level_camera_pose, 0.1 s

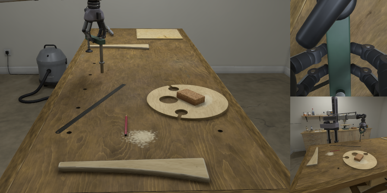R -243 355 1497, -2 100 3, 79 0 61, 24, tips 18 -20 146, 18 21 146, -18 22 146, -18 -20 146. Camera 559, 0 41 91, 100 -1 0
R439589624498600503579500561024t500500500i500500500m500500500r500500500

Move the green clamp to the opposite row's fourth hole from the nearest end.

R429588634497600504579500561009t500529484i500456473m500456474r500544474
